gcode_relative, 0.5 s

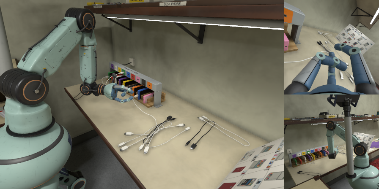R 412 -53 141, 63 -78 -3, -78 -63 7, 27, tips 0 29 102, 15 9 147, -15 9 147. Base. Camera -3 -693 536, 54 70 -46, 80 -60 1

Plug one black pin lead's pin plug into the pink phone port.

G91 G1 X0.0 Y0.0 Z0.0 A0.0 B0.0 C0.0 S26.4
M100 (base) 3.6 -83.3 0.0
